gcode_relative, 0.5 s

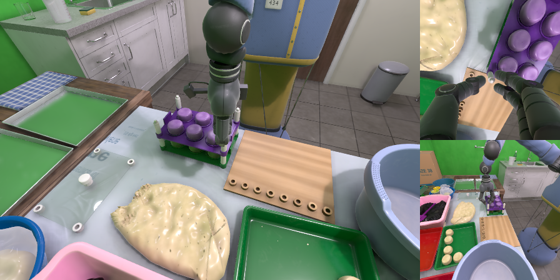R 753 -120 153, -6 -1 -100, -98 -21 6, 17, tips 0 -20 177, 15 19 178, -15 19 178. Camera 1119 -44 520, -66 -20 -72, -27 96 -2

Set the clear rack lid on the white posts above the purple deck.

G91 G1 X41.6 Y-92.2 Z-7.2 A0.4 B-1.2 C3.0 S34.1
M100 (thumb) 0.0 -8.9 0.0
M100 (index) 0.0 8.2 0.0
M100 (middle) 0.0 7.4 0.0
